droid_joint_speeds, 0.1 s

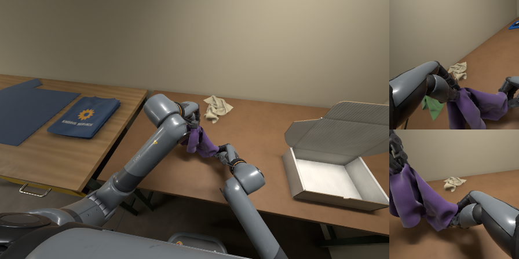R joints -13 17 -38 122 -11 -47 77, 476 -28 69, 25 66 -71, 95 -32 3, 0, tips 16 41 125, 24 55 126, 6 52 127, -13 47 121. L joints 16 22 -29 132 11 -86 36, 520 68 211, 16 -19 -97, -96 21 -20, 0, tips 16 -38 124, 24 -52 125, 6 -53 125, -13 -48 121. Torso joints 712. Base. Head 9 49. Camera 127 12 624, 65 10 -75, 15 -99 0

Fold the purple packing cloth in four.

[0.26, 0.28, 0.11, 0.26, 0.43, -0.42, -0.24, 1.00, 0.000, 0.000, 0.000, 0.000, 0.000, 0.000, 0.000, 0.000, 0.000, 0.000, 0.000, 0.000, 0.01, 0.00, 0.00, -0.01, 0.00, 0.00, 0.00, 0.99, 0.000, 0.000, 0.000, 0.000, 0.000, 0.000, 0.000, 0.000, 0.000, 0.000, 0.000, 0.000, 0.000, 0.000, 0.000, 0.00, 0.00, 0.00]
